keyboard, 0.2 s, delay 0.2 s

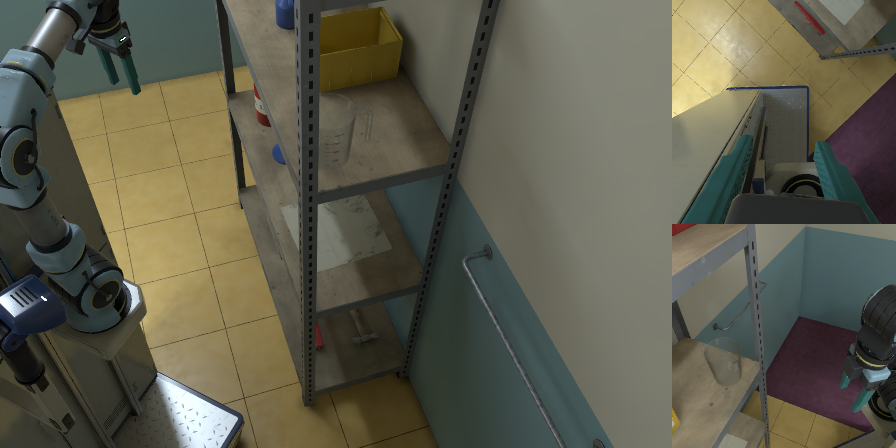R -408 979 1129, 6 100 1, 84 -4 -55, 50. Camera 2403, 2 79 62, 100 -3 0

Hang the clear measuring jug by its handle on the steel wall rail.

> d45 f9 w14 i1 e5 l3 x1
